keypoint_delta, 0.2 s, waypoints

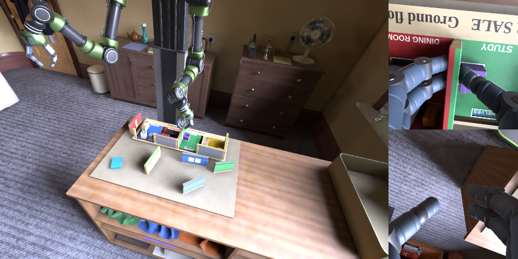R -701 422 877, 0 100 0, 95 0 31, 30, tips 0 -24 146, 12 23 146, -12 23 147. L -3 730 810, -5 99 14, 97 8 -25, 7, tips 0 12 145, 12 -12 146, -12 -12 147. Base. Camera 825, 6 68 73, 100 -8 0

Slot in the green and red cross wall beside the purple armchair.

R500500500504500502496500499t500500500i500500500m500500500 L500501500493499501507500498t500497499i500503499m500503499 B500500500
